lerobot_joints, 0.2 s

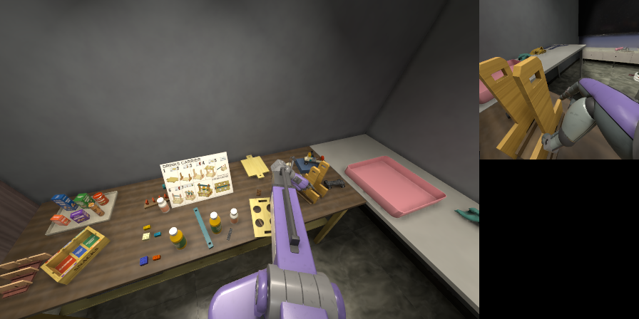R joints 26 77 95 -55 -86 161, 490 -427 150, 20 -67 -71, -96 -29 0, 47, tips 15 2 122, 15 92 122, 7 37 87, -9 32 78, -18 32 70. Torso joints 691. Base. Camera 35 144 897, 70 -23 -67, -31 -95 0
{"j1.pos": 26.5, "j2.pos": 77.1, "j3.pos": 95.4, "j4.pos": -55.5, "j5.pos": -85.7, "j6.pos": 161.4, "grip.pos": 51, "thumb_x.pos": 14.8, "thumb_y.pos": 2.2, "thumb_z.pos": 122.2, "index_x.pos": 15.4, "index_y.pos": 92.4, "index_z.pos": 121.6, "middle_x.pos": 6.6, "middle_y.pos": 36.7, "middle_z.pos": 86.8, "ring_x.pos": -8.7, "ring_y.pos": 31.9, "ring_z.pos": 78.3, "little_x.pos": -18.2, "little_y.pos": 32.1, "little_z.pos": 70.3, "t1.pos": 690.6, "forward.pos": 0.0, "left.pos": 0.0, "turn_left.pos": 0.0}

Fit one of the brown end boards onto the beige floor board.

{"j1.pos": 26.8, "j2.pos": 77.1, "j3.pos": 97.6, "j4.pos": -55.6, "j5.pos": -86.2, "j6.pos": 162.0, "grip.pos": 51, "thumb_x.pos": 14.9, "thumb_y.pos": 2.3, "thumb_z.pos": 122.2, "index_x.pos": 15.5, "index_y.pos": 92.6, "index_z.pos": 121.8, "middle_x.pos": 6.6, "middle_y.pos": 36.0, "middle_z.pos": 86.3, "ring_x.pos": -8.7, "ring_y.pos": 31.5, "ring_z.pos": 77.1, "little_x.pos": -17.4, "little_y.pos": 31.9, "little_z.pos": 70.5, "t1.pos": 690.6, "forward.pos": 0.0, "left.pos": 0.0, "turn_left.pos": 0.0}
